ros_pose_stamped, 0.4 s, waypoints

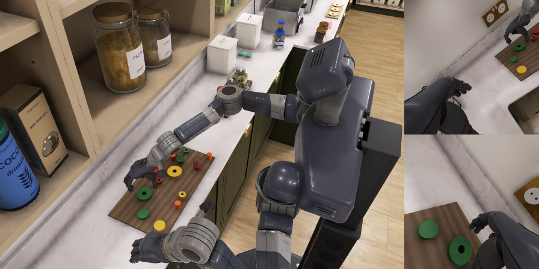R 573 175 68, 0 0 -100, 86 51 0, 71, tips 15 4 125, 24 90 125, 6 90 126, -10 40 66, -22 39 60. L 299 458 259, 0 0 -100, -100 0 0, 96, tips 15 12 123, 21 -106 124, 4 -106 125, -13 -107 122, -28 -104 102. Base. Camera 37 760 1047, 32 -66 -68, -90 -44 0
right_pose: {position: {x: 0.5729, y: 0.1755, z: 0.0683}, orientation: {x: -0.494, y: -0.869, z: -0.001, w: 0.001}}
right_gripper: {position: 0.0714}
right_thumb: {thumb_x: 0.0146, thumb_y: 0.0039, thumb_z: 0.1246}
right_index: {index_x: 0.0238, index_y: 0.0903, index_z: 0.1254}
right_middle: {middle_x: 0.0065, middle_y: 0.0902, middle_z: 0.1255}
right_ring: {ring_x: -0.0095, ring_y: 0.0401, ring_z: 0.0657}
right_little: {little_x: -0.0217, little_y: 0.0388, little_z: 0.0597}
left_pose: {position: {x: 0.2990, y: 0.4580, z: 0.2588}, orientation: {x: 0.707, y: -0.707, z: -0.001, w: 0.002}}
left_gripper: {position: 0.0960}
left_thumb: {thumb_x: 0.0151, thumb_y: 0.0120, thumb_z: 0.1231}
left_index: {index_x: 0.0211, index_y: -0.1057, index_z: 0.1242}
left_middle: {middle_x: 0.0040, middle_y: -0.1062, middle_z: 0.1253}
left_ring: {ring_x: -0.0125, ring_y: -0.1069, ring_z: 0.1215}
left_little: {little_x: -0.0281, little_y: -0.1044, little_z: 0.1022}
base: {forward: 0.0000, left: 0.0000, turn_left: 0.000}

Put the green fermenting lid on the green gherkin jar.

right_pose: {position: {x: 0.5751, y: 0.1732, z: 0.0340}, orientation: {x: -0.494, y: -0.869, z: -0.001, w: 0.001}}
right_gripper: {position: 0.0717}
right_thumb: {thumb_x: 0.0148, thumb_y: 0.0044, thumb_z: 0.1246}
right_index: {index_x: 0.0237, index_y: 0.0896, index_z: 0.1254}
right_middle: {middle_x: 0.0065, middle_y: 0.0907, middle_z: 0.1255}
right_ring: {ring_x: -0.0095, ring_y: 0.0401, ring_z: 0.0652}
right_little: {little_x: -0.0215, little_y: 0.0388, little_z: 0.0597}
left_pose: {position: {x: 0.2990, y: 0.4578, z: 0.2589}, orientation: {x: 0.707, y: -0.707, z: -0.001, w: 0.002}}
base: {forward: -0.0001, left: -0.0001, turn_left: 0.000}
